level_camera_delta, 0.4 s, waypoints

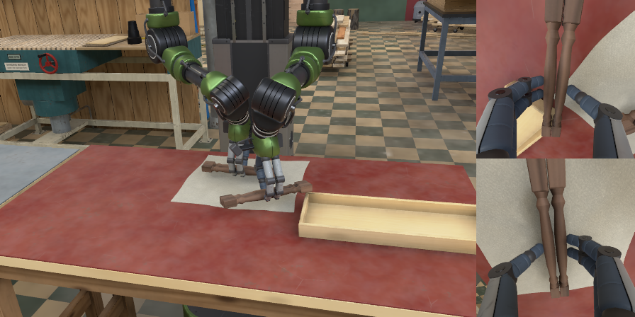R -16 519 1098, -1 100 -3, -32 -3 -95, 32, tips 0 -26 145, 12 24 146, -12 24 146. L 47 492 908, 4 99 -14, -31 15 94, 33, tips 0 25 145, 12 -25 146, -12 -25 146. Base. Camera 559, -2 41 91, 100 5 0

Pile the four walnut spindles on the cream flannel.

R506522497500495500485t500515495i500488496m500488496 L551500517488529497485t500486495i500513496m500513496 B501500500
